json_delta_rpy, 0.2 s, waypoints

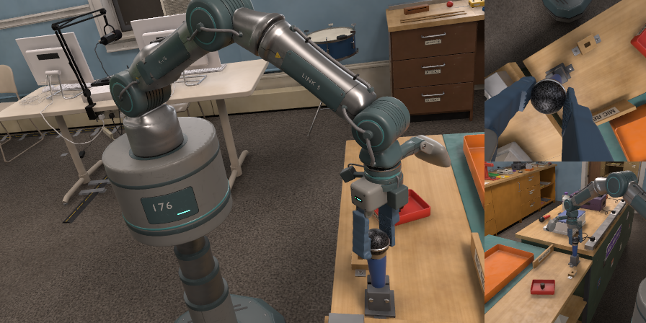R 565 449 160, -1 -1 -100, -38 92 -1, 50. Camera 1228 185 751, -88 3 -47, 14 97 -19

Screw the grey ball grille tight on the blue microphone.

{"arm": {"position": {"x": 15.5, "y": 2.9, "z": 0.0}, "rotation": {"roll": 0.6, "pitch": -0.1, "yaw": -30.7}, "grip": 0.45}}
